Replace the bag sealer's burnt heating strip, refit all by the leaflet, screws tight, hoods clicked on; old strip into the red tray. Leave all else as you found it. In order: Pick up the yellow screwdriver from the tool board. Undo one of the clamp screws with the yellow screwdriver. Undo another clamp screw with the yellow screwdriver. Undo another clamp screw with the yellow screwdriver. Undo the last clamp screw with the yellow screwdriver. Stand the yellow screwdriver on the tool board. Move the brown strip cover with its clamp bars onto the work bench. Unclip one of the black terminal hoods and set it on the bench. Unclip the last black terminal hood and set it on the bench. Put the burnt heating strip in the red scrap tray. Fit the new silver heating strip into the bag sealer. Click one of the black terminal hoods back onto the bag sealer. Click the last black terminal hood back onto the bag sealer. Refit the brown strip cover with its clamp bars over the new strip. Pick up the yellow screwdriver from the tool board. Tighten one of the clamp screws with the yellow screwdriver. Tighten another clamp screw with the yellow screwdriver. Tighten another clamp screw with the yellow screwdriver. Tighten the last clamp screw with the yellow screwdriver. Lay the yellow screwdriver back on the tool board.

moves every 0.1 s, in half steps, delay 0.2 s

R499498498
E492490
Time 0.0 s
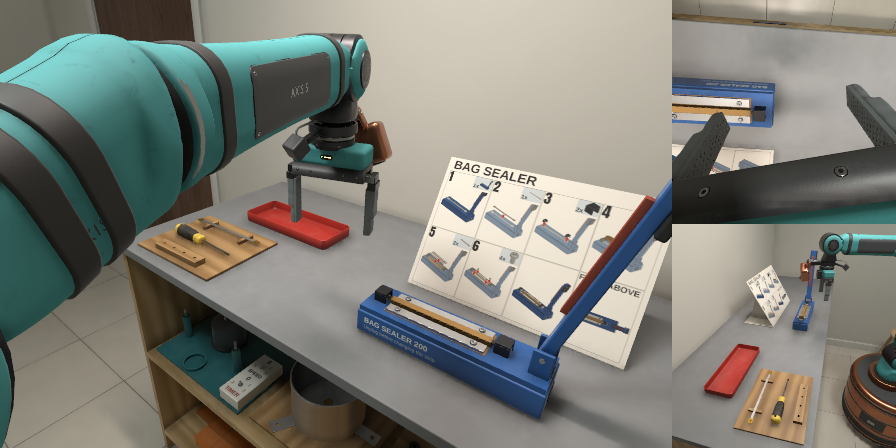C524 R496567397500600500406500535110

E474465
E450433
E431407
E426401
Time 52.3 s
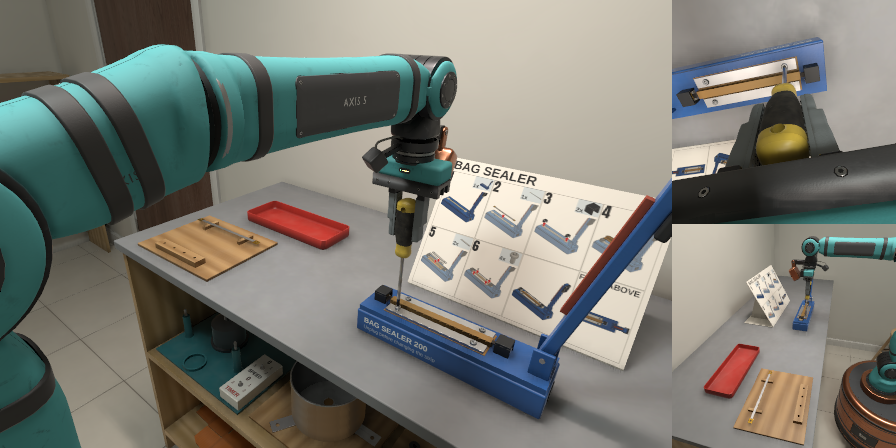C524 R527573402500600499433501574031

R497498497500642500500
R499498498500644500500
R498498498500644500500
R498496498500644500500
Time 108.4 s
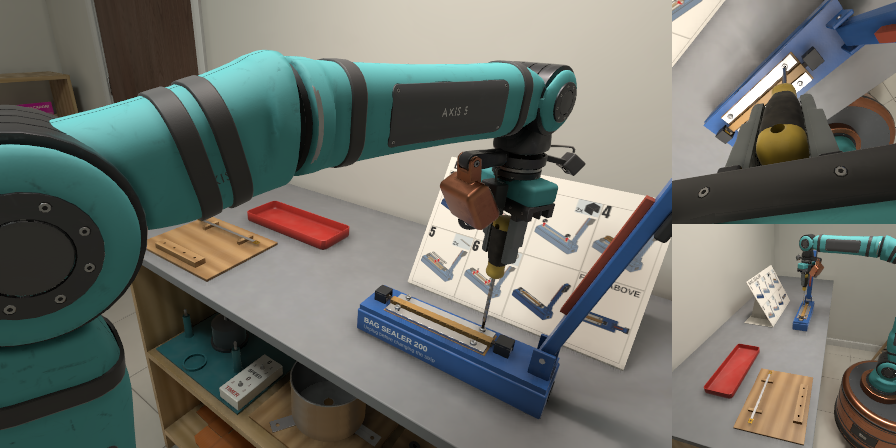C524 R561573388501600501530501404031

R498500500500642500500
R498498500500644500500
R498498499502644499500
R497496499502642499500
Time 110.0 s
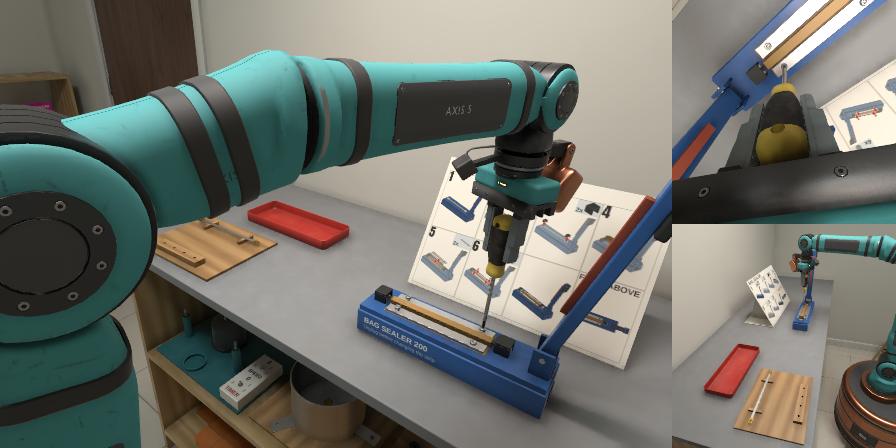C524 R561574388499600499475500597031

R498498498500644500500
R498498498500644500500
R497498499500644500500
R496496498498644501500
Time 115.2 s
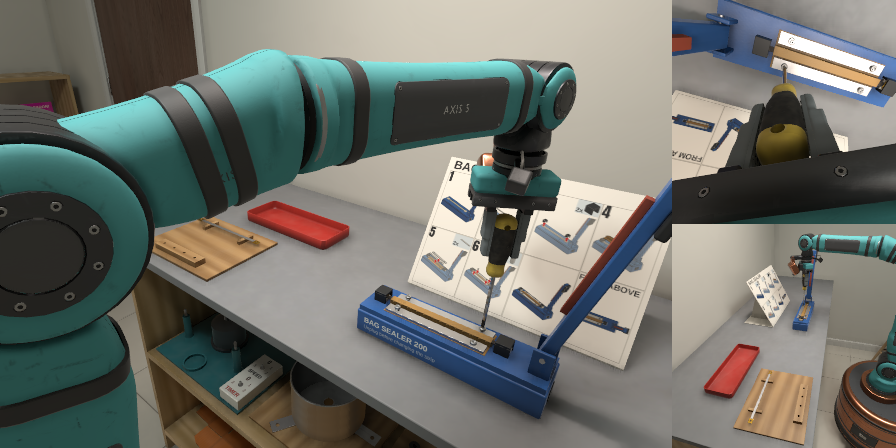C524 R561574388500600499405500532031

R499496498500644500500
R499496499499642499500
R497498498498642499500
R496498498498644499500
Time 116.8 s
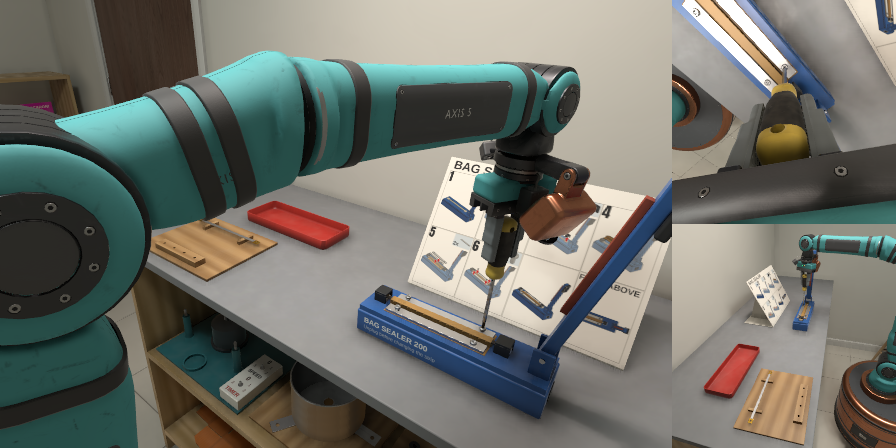C524 R561574388499600501584501554031

R497500500500354500500
R497500500500354500500
R497500499500354500500
R498500498500354500500
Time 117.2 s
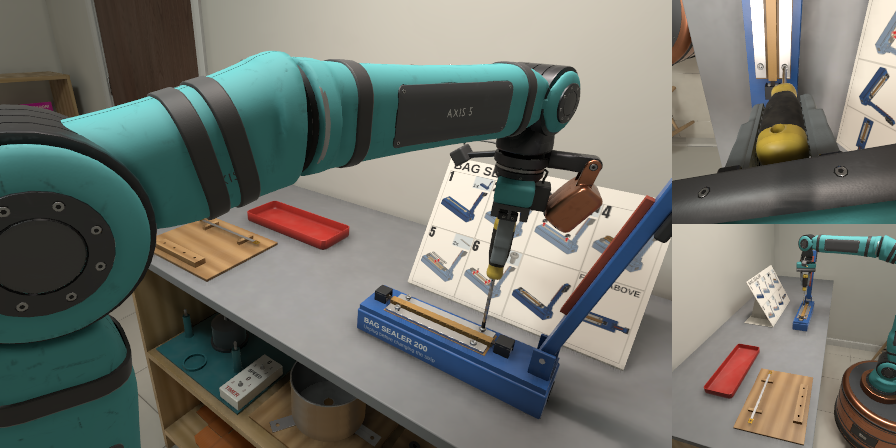C524 R561574388499600499521501598031

R498500500500354500500
R498500500500354500500
R498500499500354500500
R497500498500354500500
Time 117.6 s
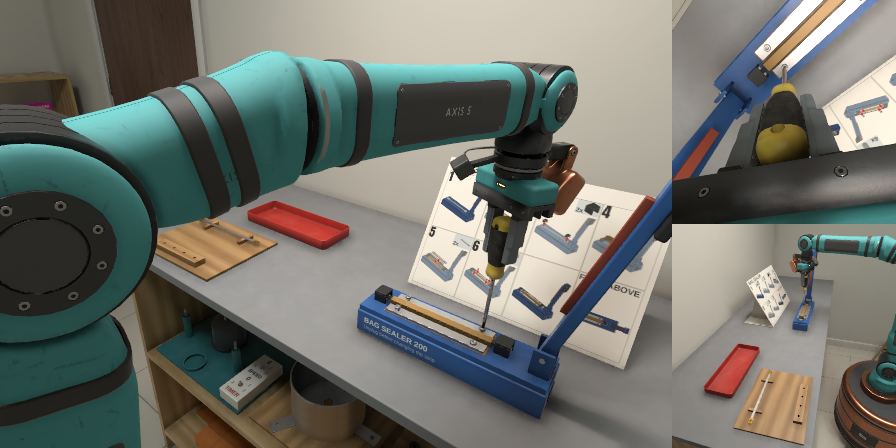C524 R561574388499600498444501583031

R496500499500354500500
R497500499500354500500
R497500499500354500500
R498500498500354502500
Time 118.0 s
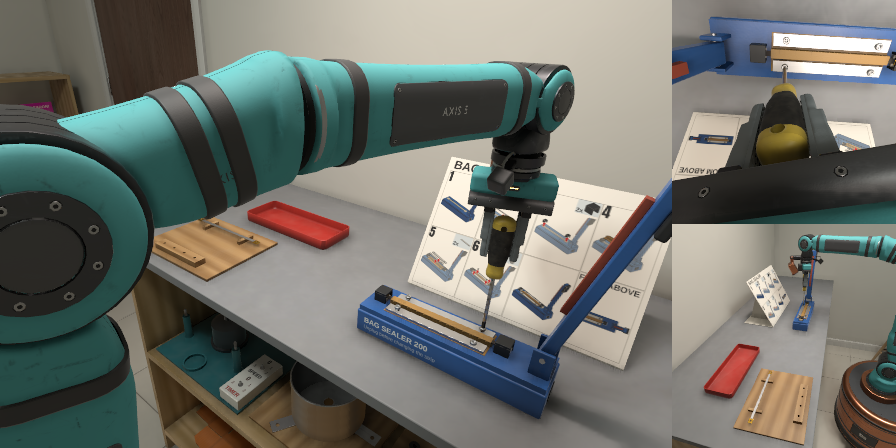C524 R561574388501600499401501517031

R496500498500354500500
R497500497500354500500
R496500498500354500500
R497500498499354502500
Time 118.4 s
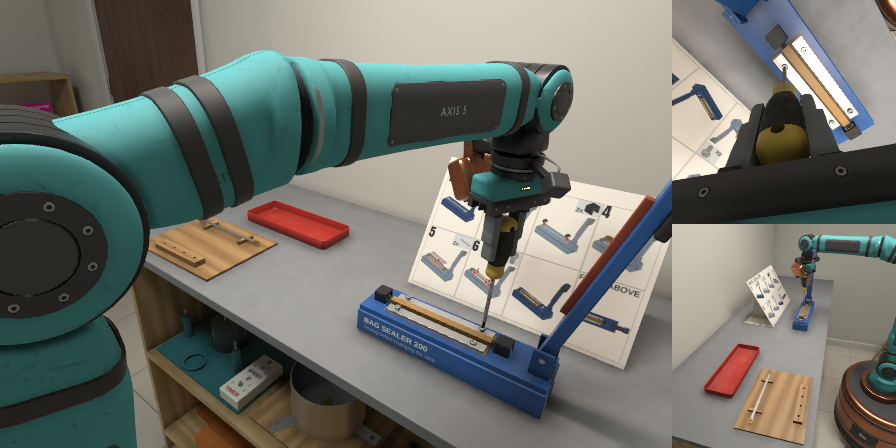C524 R561574388502600499420501440031

R499500499499354501500
R497500499498354501500
R497500497500354500500
R498500498500374500500
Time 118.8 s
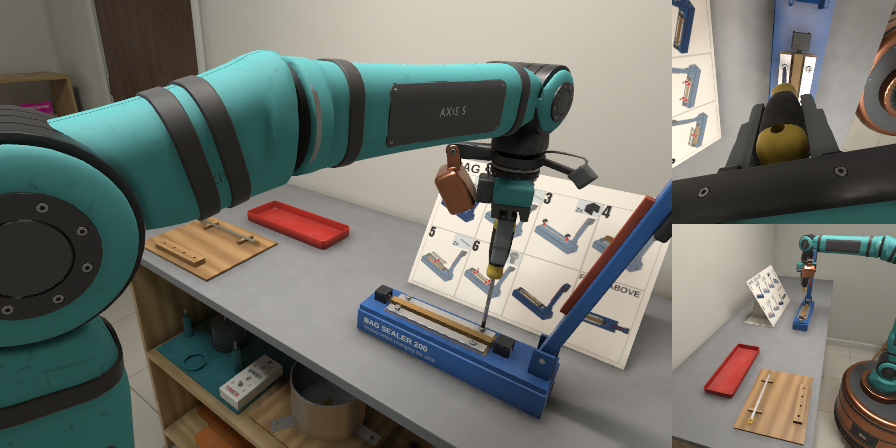C524 R561574388501600500478501402031

R498500498500416500500
hold
hold
hold
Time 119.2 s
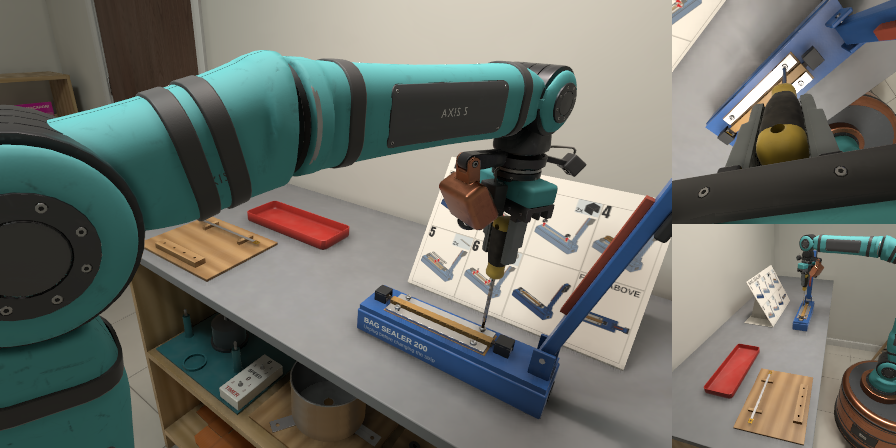C524 R561574388501600501541501409031

hold
R496494498
R496488498500506500500
R496486498500544500500
R496488498500588500500
R496494499500622500500
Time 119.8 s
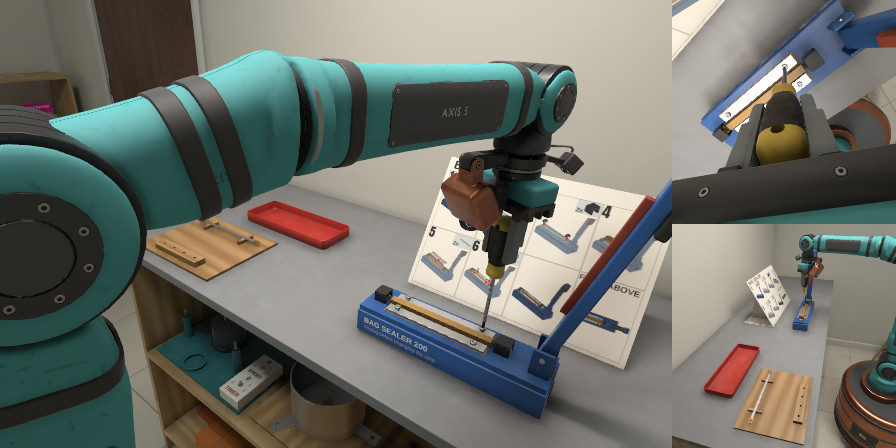C524 R561574388501600501542501409031

R498500500500636500500
R498500500500642500500
R498500500502644500500
R498498501502644499500
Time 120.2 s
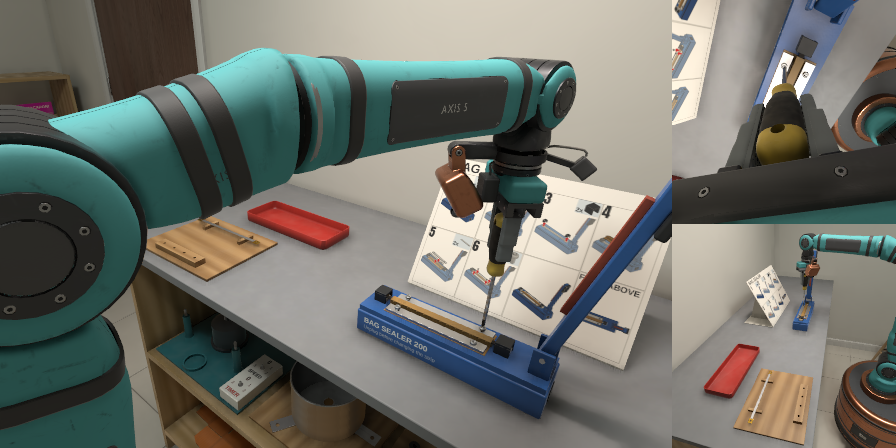C524 R561573388501600500478500403031

R497496499502644499500
R499496499500644500500
R498496499500644500500
R498498499500644500500
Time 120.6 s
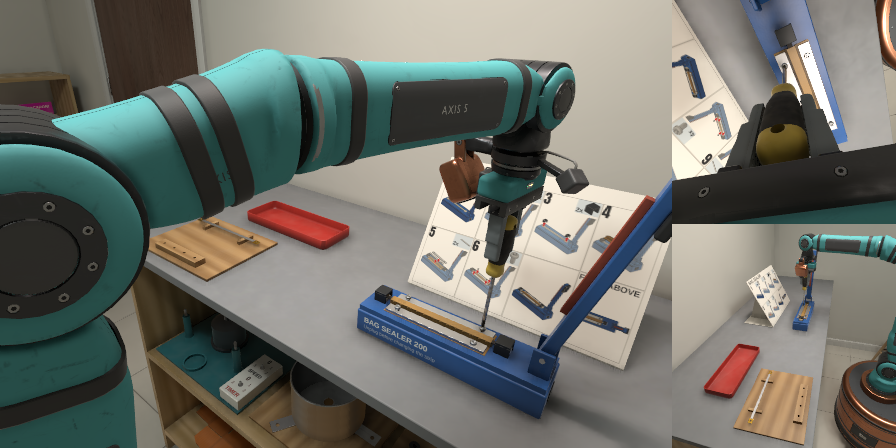C524 R561573388501600500414500449031

R498498500500644500500
R498496498500642498500
R498496498500642498500
R497496497499644498500
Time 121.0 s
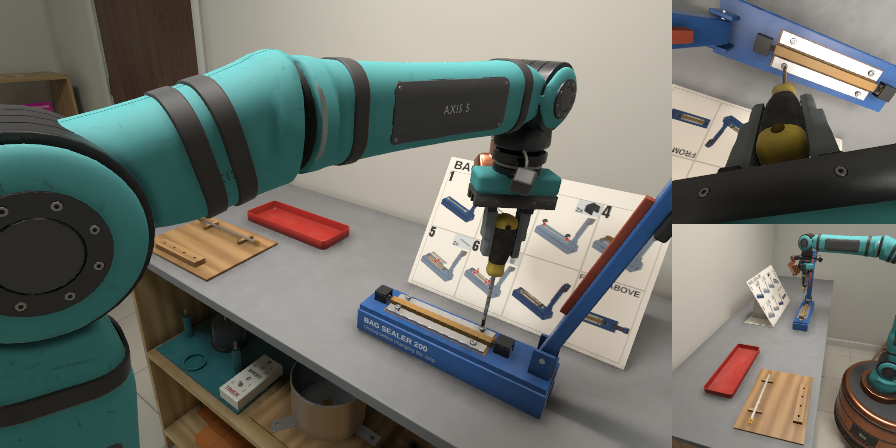C524 R561573388500600499401500517031

R496498498500644500500
R499498499500644500500
R498498499500644500500
R498496499500644500500
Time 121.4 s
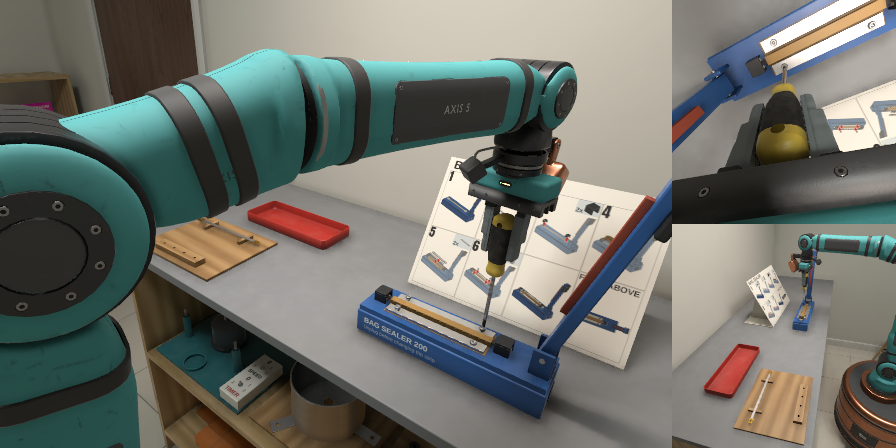C524 R561573388500600499444501583031

R496496497500644500500
R496496498500644500500
R497496497500644500500
R497496499500644500500
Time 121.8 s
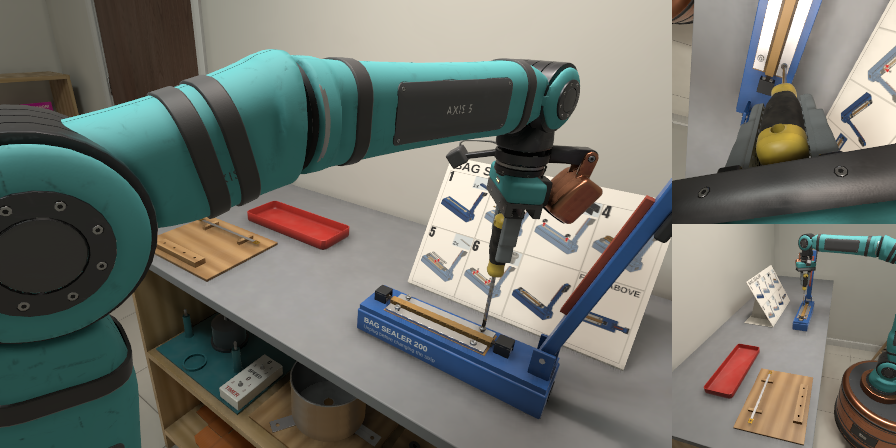C524 R561573388499600500531500595031

R496498498500640500500
R496502499500608500500
R497506498500560500500
R498506499500490500500
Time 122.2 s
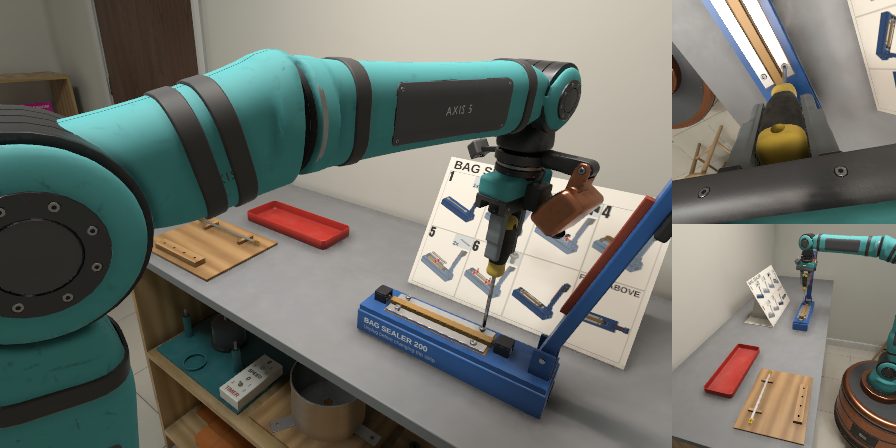C524 R561573388499600501589501545031

R498502499499426502500
R498500499497382501500
R498500499500362500500
R498500499500354500500
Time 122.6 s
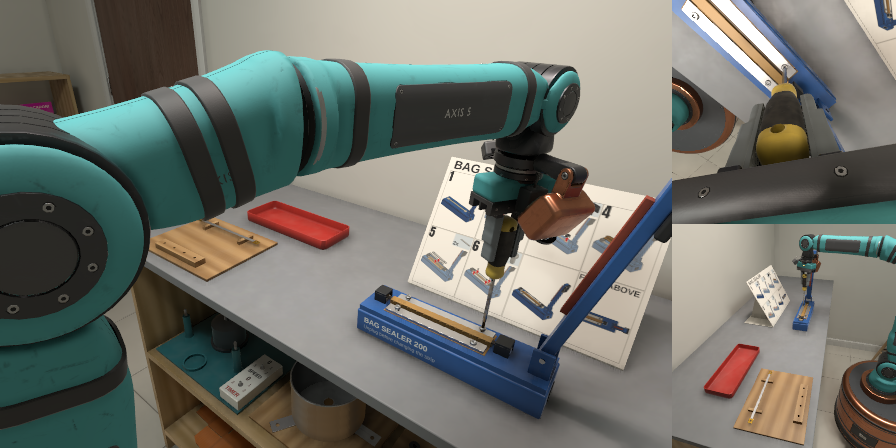C524 R561574388499600501591500542031

R499500499500352500500
R497500499500352500500
R497500499500352500500
R496500499500352500500
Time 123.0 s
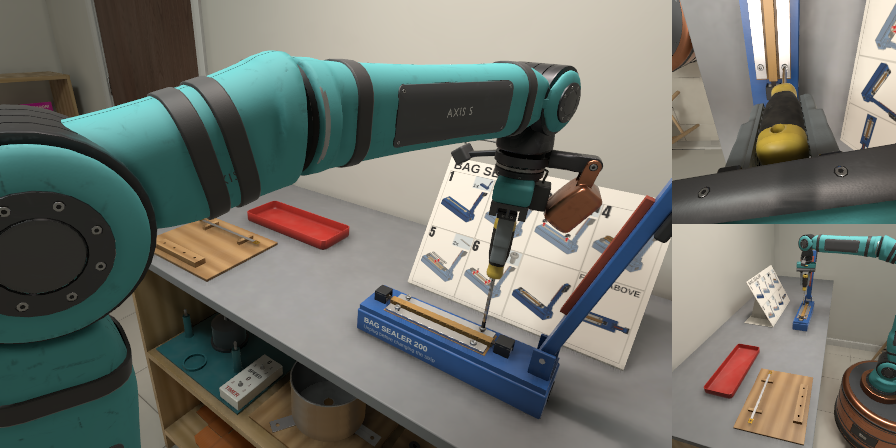C524 R561574388498600500525501597031

R496500500500350500500
R496500499500350500500
R498500499500350500500
R498500499500352500500
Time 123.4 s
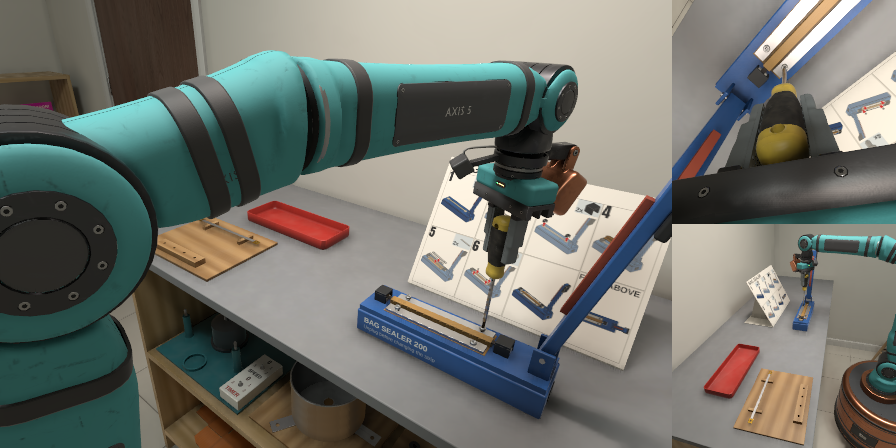C524 R561574388499600499455501589031

R497500500498352501500
R497500499500352500500
R498500499501352502500
R498500498500352502500
